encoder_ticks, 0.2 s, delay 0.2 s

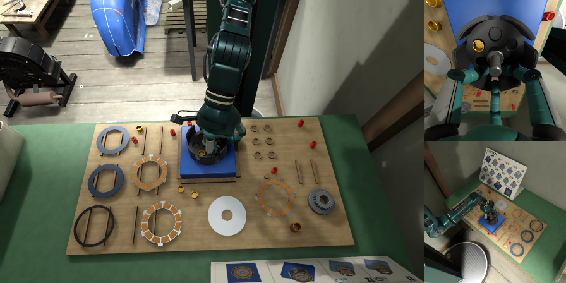R joints -1 -7 109 -10 -65 -157, 397 2 909, -2 8 -100, -94 33 4, 27, tips 0 -21 152, 18 10 152, -20 12 152. Torso joints 831. Base. Camera 679 30 1450, -46 -8 -89, -16 99 -1
2033,1963,3292,1934,1304,264,27,0,-21,152,18,10,152,-20,12,152,831,0,0,2048

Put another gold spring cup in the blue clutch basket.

2032,1974,3376,1923,1207,268,29,0,-22,152,20,12,152,-20,12,152,831,0,0,2048
